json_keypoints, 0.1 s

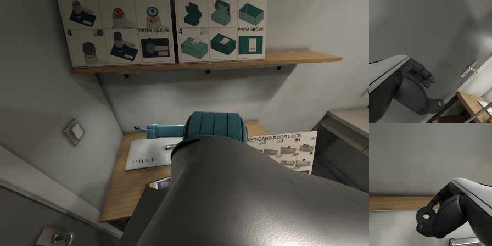R 407 -586 963, 50 -5 -86, -8 -100 1, 22, tips 15 20 124, 15 70 125, 6 44 64. L 117 267 950, 34 -92 -18, -94 -35 -1, 38, tips 15 -20 124, 21 -74 125, 4 -74 125. Base. Head -76 40. Camera 43 -82 1558, 19 -74 -65, -97 -25 0
{"right": {"points": [346.3, -580.3, 1066.2, 408.2, -564.7, 962.4, 404.8, -606.8, 962.7], "thumb": [15.2, 19.6, 124.2], "index": [14.9, 70.0, 125.3], "middle": [6.5, 43.6, 64.2]}, "left": {"points": [76.1, 378.0, 971.2, 89.8, 257.1, 949.9, 144.5, 277.3, 950.2], "thumb": [15.5, -20.2, 124.0], "index": [20.7, -73.5, 125.2], "middle": [4.0, -73.5, 125.2]}, "base": [0.0, 0.0, 0.000], "head": [-1.321, 0.707]}

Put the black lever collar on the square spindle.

{"right": {"points": [335.5, -561.0, 1122.4, 389.0, -541.0, 1016.0, 388.4, -567.7, 1014.1], "thumb": [16.2, 36.6, 121.2], "index": [16.9, 55.0, 121.3], "middle": [6.5, 44.6, 63.0]}, "left": {"points": [76.1, 377.9, 971.2, 89.6, 257.0, 949.9, 144.6, 277.2, 950.2], "thumb": [15.5, -19.5, 124.2], "index": [20.7, -73.7, 125.3], "middle": [3.9, -73.8, 125.2]}, "base": [0.0, -0.1, 0.000]}
